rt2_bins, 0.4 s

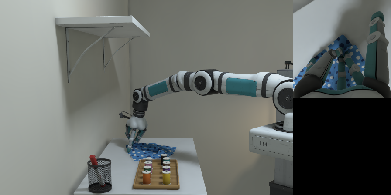R 80 -817 975, 1 -25 -97, -82 55 -16, 0, tips 0 -9 150, 100 -33 140, 6 4 150, -6 5 151, -90 -30 144. Camera 1167 538 1410, -65 -75 -12, -75 66 -2

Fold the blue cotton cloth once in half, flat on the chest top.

0 134 126 131 128 119 96 243 128 128 128 128 128 128 128 128 128 128 128 128 128 128 128
